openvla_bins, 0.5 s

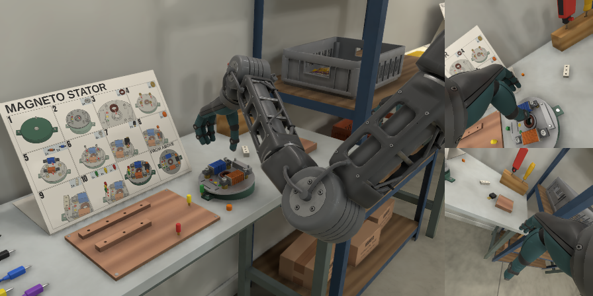R 431 -34 1106, 0 91 41, -51 -35 79, 96, tips 15 -12 123, 21 106 124, 4 106 125, -13 107 122. L -2 -16 1056, 5 88 46, 73 28 -62, 59, tips 15 -10 124, 21 -84 125, 4 -84 126, -12 -84 121. Base. Camera 529, 1 -91 -41

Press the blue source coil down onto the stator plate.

128 128 128 128 128 128 255 128 128 128 128 128 128 128 128 128 128 128 128 158 108 172 128 145 136 156 128 128 128 128 128 128 128 128 128 128 128 128 126 135 147
